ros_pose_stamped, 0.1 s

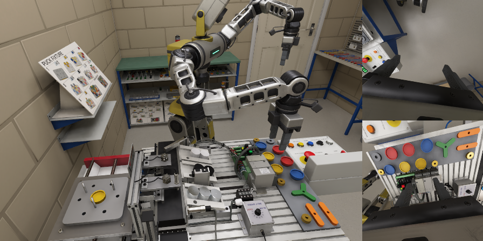R 488 -315 1042, -1 0 -100, 63 -78 -1, 54. L 396 244 1162, 0 0 -100, 0 100 0, 110. Base. Camera 520 -954 1485, -47 71 -53, 85 53 -4
right_pose: {position: {x: 0.4883, y: -0.3145, z: 1.0416}, orientation: {x: -0.943, y: -0.334, z: 0.004, w: 0.002}}
right_gripper: {position: 0.0539}
left_pose: {position: {x: 0.3965, y: 0.2440, z: 1.1617}, orientation: {x: 0.000, y: 1.000, z: 0.000, w: 0.000}}
left_gripper: {position: 0.1100}
base: {forward: 0.0000, left: 0.0000, turn_left: 0.000}

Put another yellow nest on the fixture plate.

right_pose: {position: {x: 0.5050, y: -0.2990, z: 0.9976}, orientation: {x: -0.948, y: -0.318, z: 0.001, w: -0.002}}
left_pose: {position: {x: 0.3964, y: 0.2439, z: 1.1619}, orientation: {x: 0.000, y: 1.000, z: 0.000, w: 0.000}}
